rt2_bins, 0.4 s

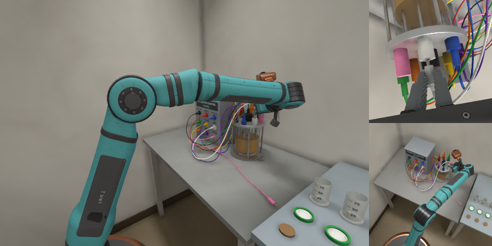R 858 239 1015, 3 86 -50, -100 3 0, 12. Base. Camera 345 -469 1251, 19 93 -31, 97 -22 -7

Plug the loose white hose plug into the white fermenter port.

0 127 129 118 125 128 106 254 128 128 128
